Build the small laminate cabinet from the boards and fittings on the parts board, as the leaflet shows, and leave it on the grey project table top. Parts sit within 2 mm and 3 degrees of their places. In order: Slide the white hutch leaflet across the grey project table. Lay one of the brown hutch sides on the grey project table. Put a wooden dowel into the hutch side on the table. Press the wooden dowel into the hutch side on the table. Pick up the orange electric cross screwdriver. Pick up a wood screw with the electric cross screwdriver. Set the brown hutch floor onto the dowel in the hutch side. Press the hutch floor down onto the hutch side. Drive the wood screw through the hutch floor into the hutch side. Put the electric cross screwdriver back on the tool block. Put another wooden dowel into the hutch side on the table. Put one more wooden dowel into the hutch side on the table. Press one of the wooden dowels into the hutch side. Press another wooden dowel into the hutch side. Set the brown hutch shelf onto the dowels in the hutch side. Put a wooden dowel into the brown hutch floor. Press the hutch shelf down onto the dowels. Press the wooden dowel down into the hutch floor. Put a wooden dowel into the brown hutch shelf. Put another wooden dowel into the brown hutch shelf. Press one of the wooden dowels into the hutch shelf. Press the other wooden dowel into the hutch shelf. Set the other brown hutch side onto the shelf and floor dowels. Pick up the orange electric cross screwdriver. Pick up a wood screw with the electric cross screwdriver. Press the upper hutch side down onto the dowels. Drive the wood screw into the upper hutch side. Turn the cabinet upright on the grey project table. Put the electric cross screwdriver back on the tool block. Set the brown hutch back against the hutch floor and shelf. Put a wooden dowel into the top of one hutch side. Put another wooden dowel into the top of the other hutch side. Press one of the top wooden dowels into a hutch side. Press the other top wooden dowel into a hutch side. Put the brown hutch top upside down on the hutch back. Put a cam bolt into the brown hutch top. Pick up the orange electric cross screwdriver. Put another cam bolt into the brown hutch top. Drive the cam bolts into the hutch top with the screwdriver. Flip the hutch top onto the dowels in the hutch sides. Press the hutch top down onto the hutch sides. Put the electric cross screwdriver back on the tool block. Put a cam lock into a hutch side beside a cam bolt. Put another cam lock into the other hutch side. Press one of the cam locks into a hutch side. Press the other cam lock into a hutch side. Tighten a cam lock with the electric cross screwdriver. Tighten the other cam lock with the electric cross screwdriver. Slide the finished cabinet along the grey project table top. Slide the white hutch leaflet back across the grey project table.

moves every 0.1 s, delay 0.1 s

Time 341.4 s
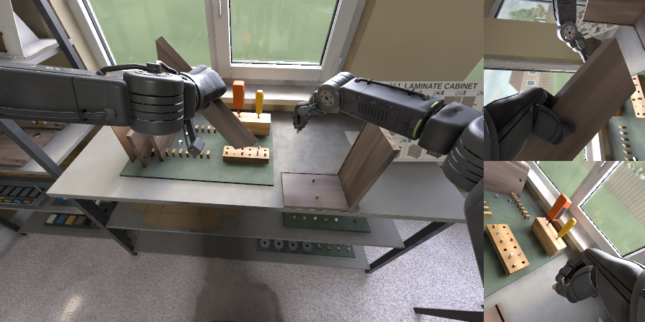C547 R549605387500600500473500596000t513533603i520546605m505545605r492534552l482533547e590550298 L482559351471567569424528441009t516472603i518450606m504451606r490447601l475448593e403524293 E504547

Rt501505498r500501498
Rt500503499i500498500m500499500l500501499
Rt500501500r500501500
R500498498i500498500m501500500r500500501l500500501 L500498498
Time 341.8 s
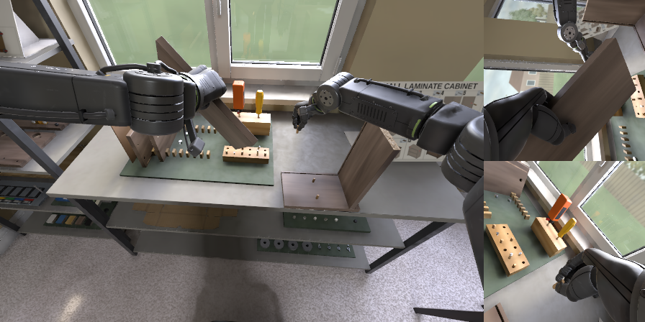C547 R549605387500600500473500596000t513533604i520546605m505545605r492535550l482534545e590550298 L482559351471567569424528441009t516472603i518450606m504451606r490447601l475448593e403524293 E504547

R500495498t500501500i499499499r500500502e498497501 L500495498e501493499
R500490498t500501500r500499502l501499502e498491501 L500489498e501488499
R500482498r500499502e497484501 L501482498e501481500
R500475498i500499500l500500502e498478501 L500474498e501477500
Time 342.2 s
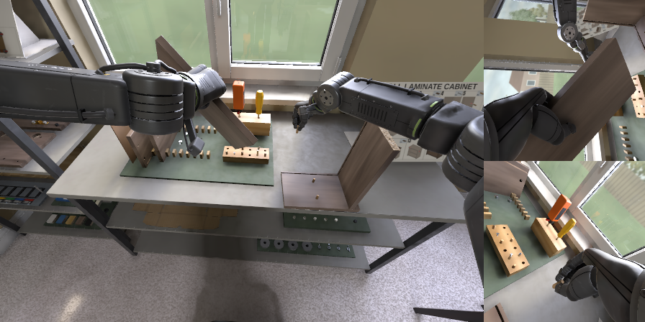C548 R549605387500600500473500596001t512532604i520546605m506545605r492535551l482534546e590550298 L482559351472567569424528441009t516472603i518450606m504451606r490447601l475448593e403523292 E504547

R500468498t500501499r500500501e498474501 L500467498e501473499
R500470498l500500501e498475501 L500469498e500474500
R500470499r500500501e498475501 L500470498e501473500
R500472499m500501500e497475501 L500472499e501474501
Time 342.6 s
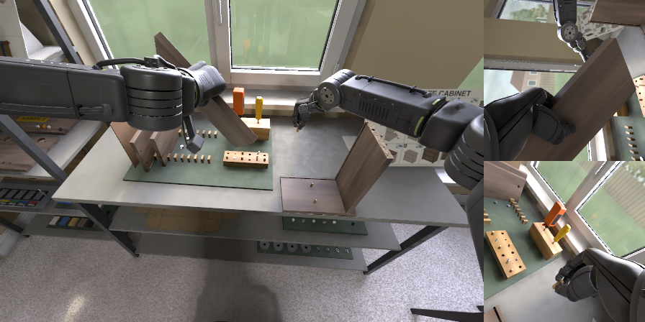C547 R549603387500600500473500596002t512532604i520547606m506545605r492534553l482533548e590549298 L482557351472567569424528441009t516472603i518450606m504451605r490447601l475448593e403522292 E504547

R500474499t500501500e497475501 L500473499e501474501
R500474498e498475501 L501473498e501474501
R500475498e498476501 L501474498e501475501
R500475498m500499500e498477501 L500474498e501476501
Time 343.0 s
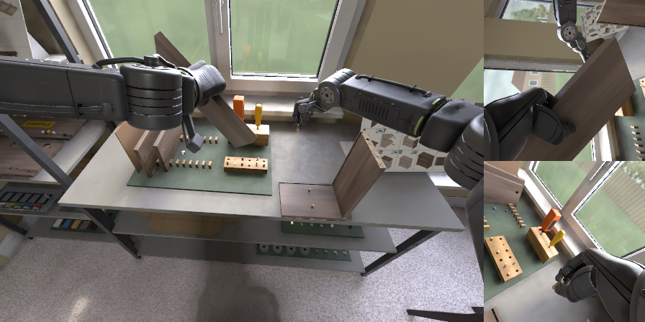C547 R549603387500600500473500596002t512532604i520546606m506546605r492534554l482533548e590549298 L482557351471567569424528441009t516472603i518450606m504451605r490447601l475448593e403522292 E504547

R500475498e498477501 L500474498e500476501
R500473498e498476501 L500472498e500475501
R500473498e498475501 L500472498e501474501
R500472498e498475501 L500472498e501473501
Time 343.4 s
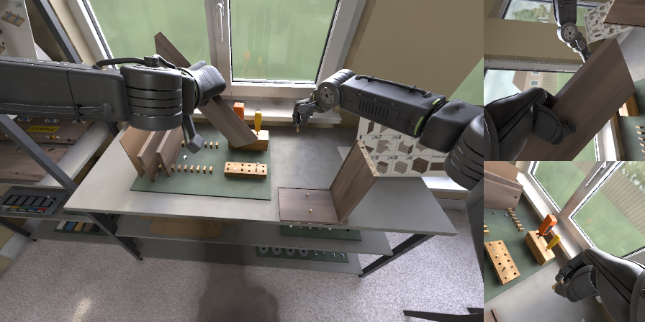C547 R549603387500600500473500596002t512531604i520546606m506546605r492534554l482533548e590549298 L482557351471567569424528441009t516472603i518450606m504451606r490447601l475448593e403523292 E504547

R500472498t501501500e497474501 L500472498e501473501
R500473498e497475501 L500472498e501473501
R500477498e497476502 L500476498e501475502
R500483499e497482502 L500483498e501481502
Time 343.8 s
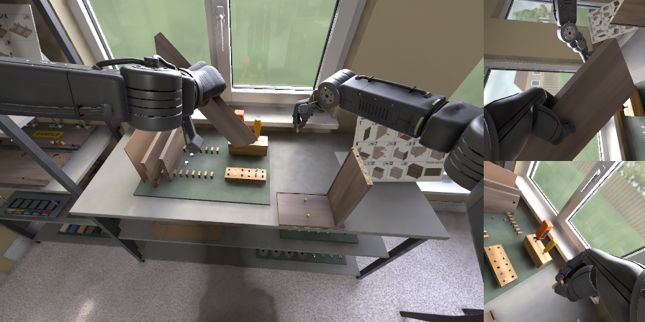C547 R549603387500600500473500596002t513531605i520546606m506546605r492534554l482533548e590549298 L482557351471567569424528441009t516472603i518450606m504451606r490447601l475448593e403523292 E504547

hold
L501495499
R500498498 L501497499
hold
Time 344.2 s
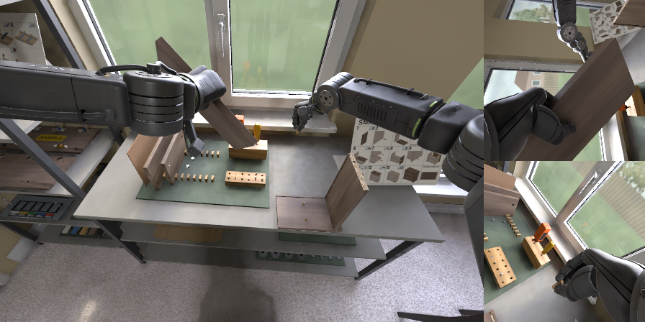C547 R549605387500600500473500596002t513531605i520546606m506546605r492534554l482533548e590550298 L482559351471567569424528441009t516472603i518450606m504451606r490447601l475448593e403523292 E504547

Rt500501500
hold
hold
Rt500501499 B499496500
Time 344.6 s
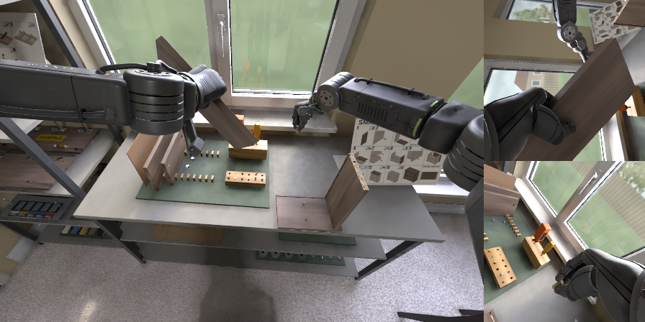C547 R549605387500600500473500596002t513531605i520546606m506546605r492534554l482533548e590549298 L482559351471567569424528441009t516472603i518450606m504451606r490447601l475448593e404523292 E504547

B496485500
B493472500
B490459500
B488450499
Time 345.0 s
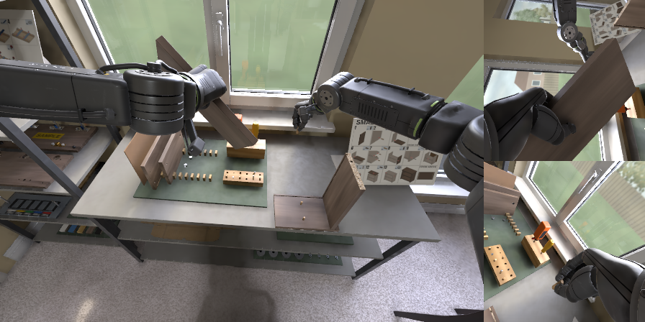C548 R550605386501600500473500596002t513531604i520546606m506546605r492534554l482533548e593549297 L483559350472567569424528441009t516472603i518450606m504451605r490447601l475448593e407523291 E504547

B486443499
B485440499
B486440500
Rt499501500 B487443500
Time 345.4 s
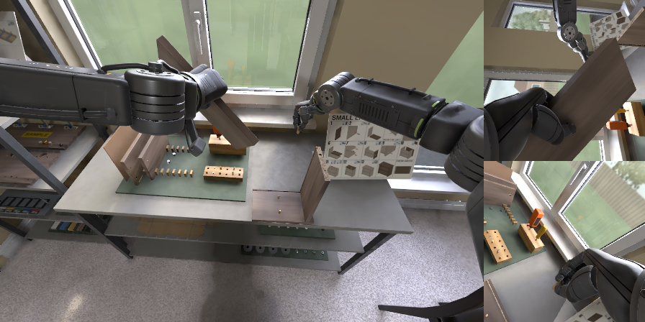C547 R549605387500600500473500596002t513531604i520546606m506545605r492534554l482533548e590549298 L482559351471567569424528441009t516472603i518450606m504451606r490447601l475448593e403523292 E504547

B488450500
B490460500
Rt500501500 B493473500
B497486500
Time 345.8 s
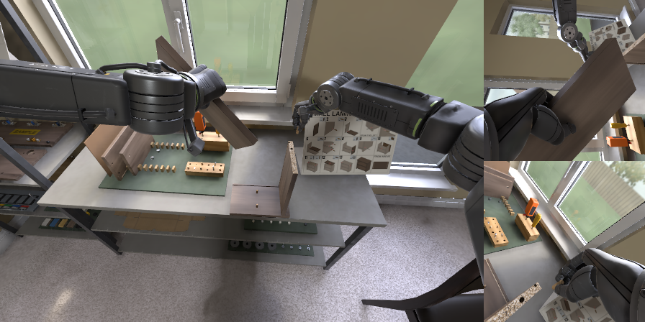C547 R549605387500600500473500596002t512531604i520546606m506545605r492534554l482533548e589549298 L482559351471567569424528441009t516472603i518450606m504451606r490447601l475448593e402523293 E504547

hold
hold
hold
hold
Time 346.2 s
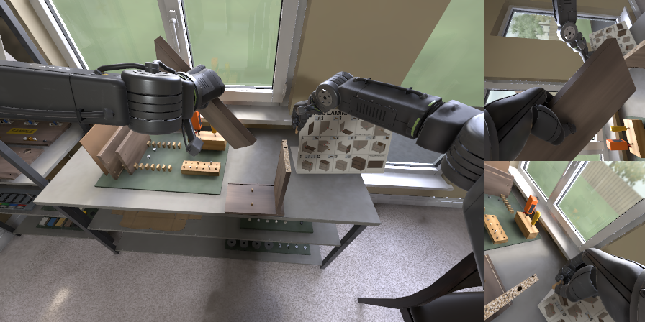C547 R549605387500600500473500596002t512531605i520546606m506545605r492534554l482533548e590549298 L482559351471567569424528441009t516472603i518450606m504451606r490447601l475448593e403523292 E504547

hold
hold
hold
hold
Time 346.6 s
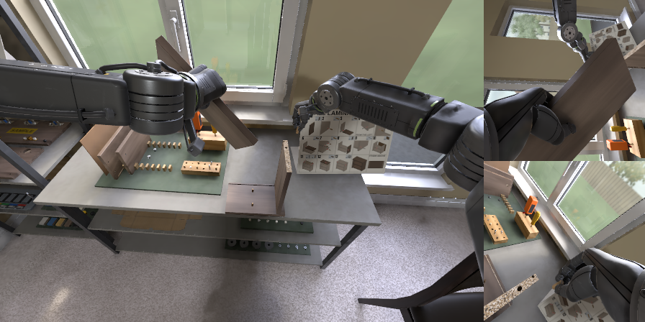C547 R549605387500600500473500596002t512531605i520546606m506545605r492534554l482533548e590549298 L482559351471567569424528441009t516472603i518450606m504451606r490447601l475448593e403523292 E504547

L506511502505505504500
L514524504509509508500
L521534506512513512500
Rt501501500 L523537507513514513500
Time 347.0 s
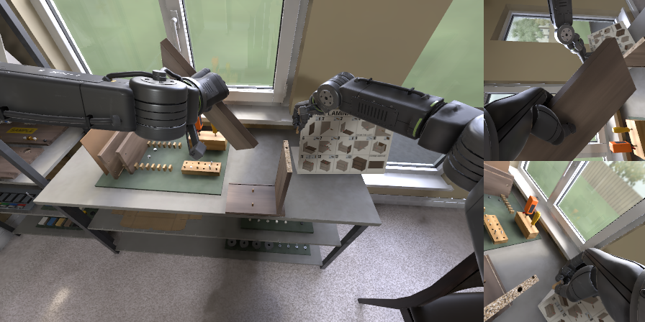C547 R549605387500600500473500596002t512531605i520546606m506545605r492534554l482533548e591549298 L484562352472563573421528446009t516472603i518450606m504451606r490447601l475448593e405525294 E504547

L524538508514515513500e517522520
L522540508514515512500e518523519
L521543508514514512500
L520546507513514512500
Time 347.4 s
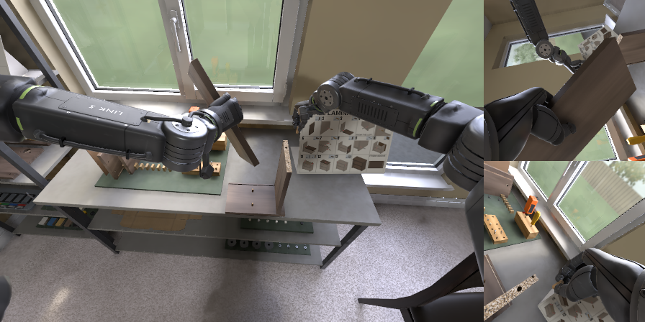C548 R549605387500600500473500596002t513531605i520546606m506545605r492534554l482533548e590549298 L492574355477547585410522463009t516472603i518450606m504451606r490447601l475448593e410532301 E504547

L520550507513514512500
L519554507512513512500e521536516
L519559507512513511500e524539515
Re497501502 L518562506512513511500e521547511
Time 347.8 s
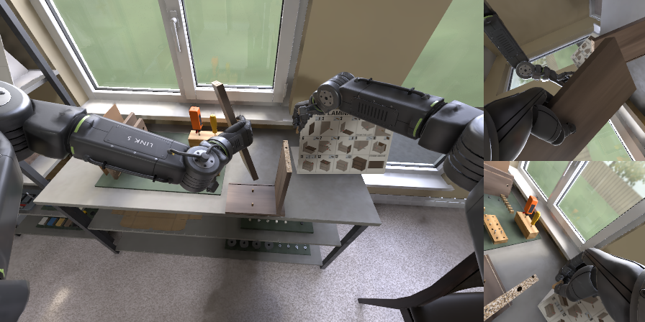C547 R549605387500600500473500596002t513531605i520546606m506545605r492534554l482533548e590549298 L499590359485531594403514480009t516472603i518450606m504451606r490447601l475448593e416543306 E504547

L518566506511512511500e518555507
L516567506511512511500e516561502
L516567506511512510500e517561498
L516566506511512510500e522554497
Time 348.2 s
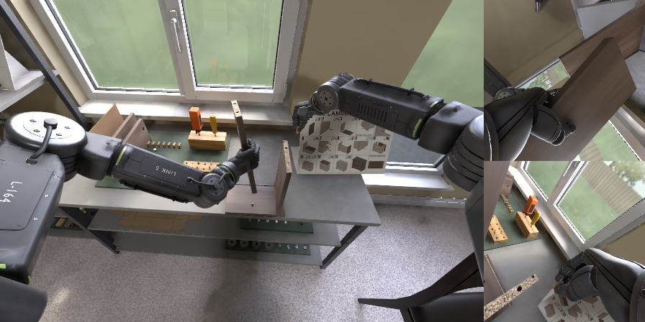C547 R549605387500600500473500596002t513531605i520546606m506545605r492534554l482533548e590549298 L505611362495517598400503495009t516472603i518450606m504451606r490447601l475448593e423559309 E504547

L514560506510511510500e526545497
L513552504509509508500e523541494
L509539503506507507500e516533493
L506528501504505505500e511526493
